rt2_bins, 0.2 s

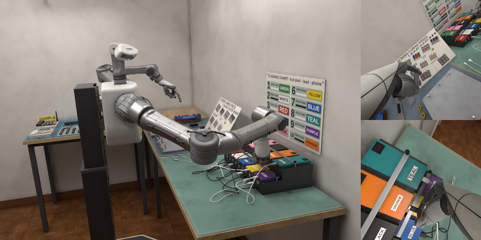R 628 -337 113, 11 73 -67, -14 -66 -74, 0, tips 19 44 122, 20 58 124, 7 48 72, -11 45 64. L 380 406 283, 0 0 -100, -97 23 0, 0, tips 27 -86 102, 31 -119 131, 6 -43 70, -10 -41 63. Base. Camera -6 -1508 633, 22 95 -24, 97 -24 -5

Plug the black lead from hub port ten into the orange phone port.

0 126 129 129 128 128 128 254 128 128 128 128 128 128 128 128 128 128 128 128 128 128 128 128 128 128 255 128 128 128 128 128 128 128 128 128 128 128 128 128 128 128
